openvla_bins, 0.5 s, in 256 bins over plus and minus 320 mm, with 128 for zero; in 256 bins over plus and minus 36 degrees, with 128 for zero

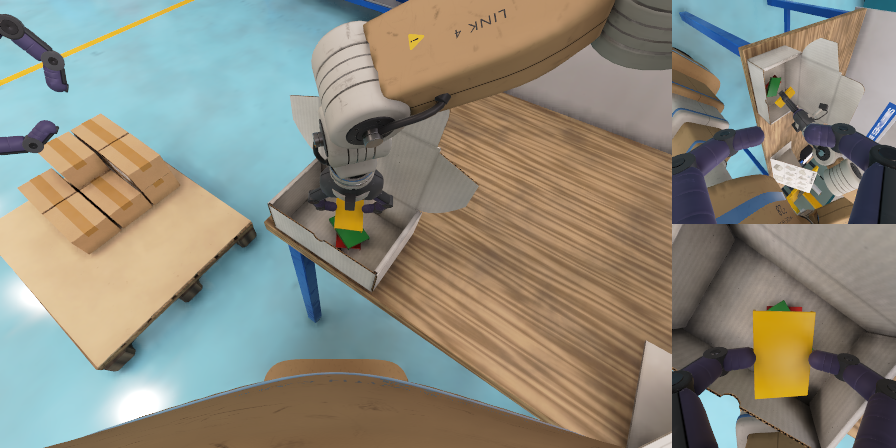R 26 -26 542, 3 31 95, 100 6 -5, 43, tips 0 -32 130, 0 28 131. L -293 -123 321, 67 14 73, 43 -87 -23, 32, tips 0 25 130, 0 -24 130. Base. Head 0 57. Camera 536, 0 -54 -84

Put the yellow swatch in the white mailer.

128 140 149 128 128 128 58 128 128 128 128 128 128 128 128 128 128 128 128 65 128 128 128 128 128 128 128 128 128 128 128
